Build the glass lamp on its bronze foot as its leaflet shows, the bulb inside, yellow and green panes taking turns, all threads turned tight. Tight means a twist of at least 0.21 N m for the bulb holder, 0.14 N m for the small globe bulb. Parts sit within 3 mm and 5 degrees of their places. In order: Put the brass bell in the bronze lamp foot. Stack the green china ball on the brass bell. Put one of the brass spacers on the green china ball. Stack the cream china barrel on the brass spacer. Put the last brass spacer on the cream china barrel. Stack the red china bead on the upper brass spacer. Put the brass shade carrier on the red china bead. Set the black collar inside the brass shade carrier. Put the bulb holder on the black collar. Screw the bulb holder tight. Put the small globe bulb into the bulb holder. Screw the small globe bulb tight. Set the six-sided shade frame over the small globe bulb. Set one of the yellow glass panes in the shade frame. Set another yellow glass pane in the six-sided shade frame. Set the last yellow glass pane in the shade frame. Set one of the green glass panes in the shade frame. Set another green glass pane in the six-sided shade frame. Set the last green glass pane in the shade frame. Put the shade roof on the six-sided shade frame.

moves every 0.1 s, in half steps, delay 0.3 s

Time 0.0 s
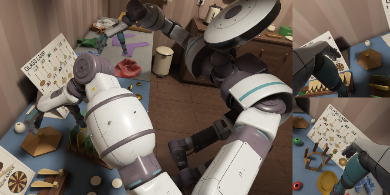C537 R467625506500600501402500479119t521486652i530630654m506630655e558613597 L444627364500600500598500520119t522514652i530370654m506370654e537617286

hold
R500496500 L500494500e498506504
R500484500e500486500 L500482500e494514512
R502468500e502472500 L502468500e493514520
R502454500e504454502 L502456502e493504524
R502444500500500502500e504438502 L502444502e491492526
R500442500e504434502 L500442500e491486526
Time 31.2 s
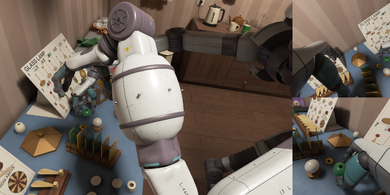C537 R447674433522591464416499446027t521524653i522589654m509554580e553600519 L467594370499600500600501495119t522514652i530370654m506370654e537609287

R532392518499510498500e532438545
R535392519499512498500e536440544
R540396522499512498500e543440546
R547400526500512500500
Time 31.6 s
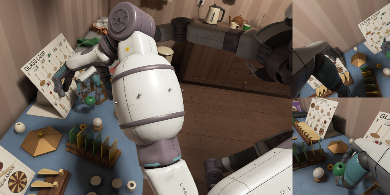C537 R452654436519591463412499452027t522525653i522589654m509555579e559588529 L467594370500600500600500494119t522514652i530370654m506370654e537609287

R557408531500512500500
R572426539499512498500
R585444546499512498500
R592470550499512498500e595480559
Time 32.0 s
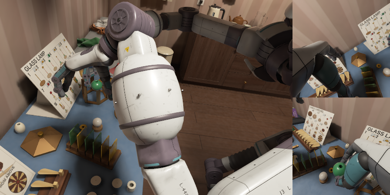C537 R460633440516591461408499460027t522525653i522589654m509555579e567575538 L467594370499600500600501495119t522514652i530370654m506370654e537609287

R597490553499512498500e603488557
R597510553499512498500e605498552
R590522550499510498500e601506545
R570532538499508498500e576508530
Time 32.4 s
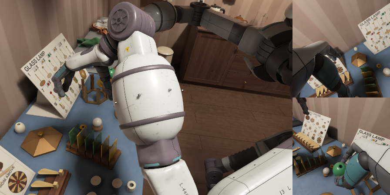C537 R475621448512591460405498469027t522525653i522589654m509555579e584570549 L467594370499600500600501494119t522514652i530370654m506370654e537609287

R545530524
R517516509499502498500
hold
hold
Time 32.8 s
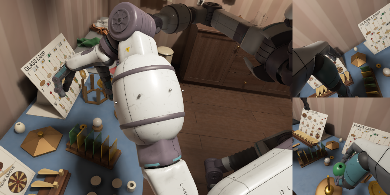C537 R493625458508591459403498476027t522525653i522589654m509555579e603571558 L467594370500600500600500494119t522514652i530370654m506370654e537609287

R500498500
hold
hold
R504500480
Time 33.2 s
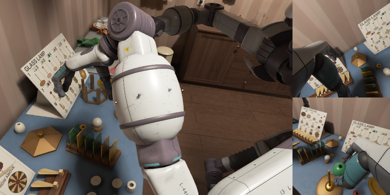C537 R496627459509591459403499477027t522525653i522589654m509555579e606571559 L467594370499600500600501495119t522514652i530370654m506370654e537609287

R509502460
R511504447
R510506451
R507510467
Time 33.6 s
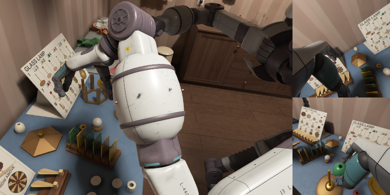C537 R496627458509591459403499477027t522525653i522589654m509555579e606571559 L467594370499600500600501495119t522514652i530370654m506370654e537608287

R504516486
R502520499
R502518499
R500510500
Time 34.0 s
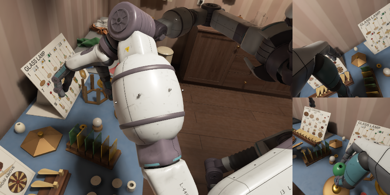C537 R498628449509591459403499477027t522525653i522589654m509555579e601572557 L467594370499600500600501495119t522514652i530370654m506370654e537608287

Rt502526494i504473493m500501500
hold
hold
R500524500
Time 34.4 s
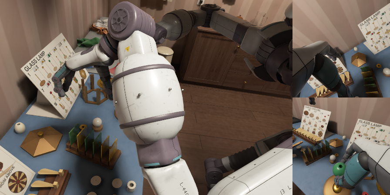C537 R498632448509591459403499477027t522525653i522590654m509555579e601573557 L467594370499600500600501495119t522514652i530370654m506370654e537608287

R500550500e493508496
R500580500e493516498
R500594500e491522497
R501604502
